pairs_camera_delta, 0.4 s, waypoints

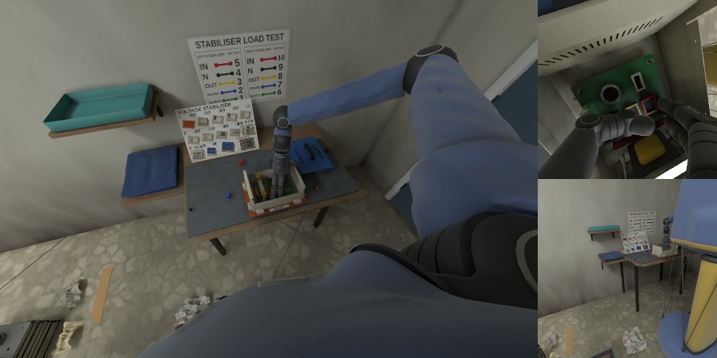R 49 32 923, -3 75 66, -16 64 -75, 22, tips 0 22 140, 15 58 179, -15 74 177. Base. Head -17 53. Camera 1589, 0 -60 -80

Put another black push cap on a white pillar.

position x=+0 y=+1 z=+0 rotation rx=+0.0 ry=-0.1 rz=-0.1 grip=+5 thumb thumb_x=+0 thumb_y=+0 thumb_z=-1 index index_x=+0 index_y=+15 index_z=-1 middle middle_x=+0 middle_y=-6 middle_z=+2 | base forward=+0 left=+0 turn_left=+0.0 | head pan=-0.1 tilt=+0.0
